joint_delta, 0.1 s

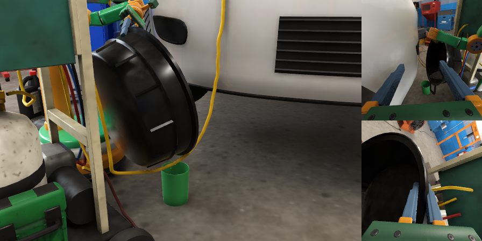R joints 17 -4 -12 91 -70 -101 -160, 376 -329 637, 12 -91 -39, -53 -39 75, 14. L joints -66 20 41 140 126 -59 91, 231 137 716, 61 -77 -18, -79 -62 1, 80. Torso joints 529. Camera 704 -1255 720, -16 93 -34, 99 17 0

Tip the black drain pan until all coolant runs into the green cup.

R499499498502496499500486 L500499500499501498498500
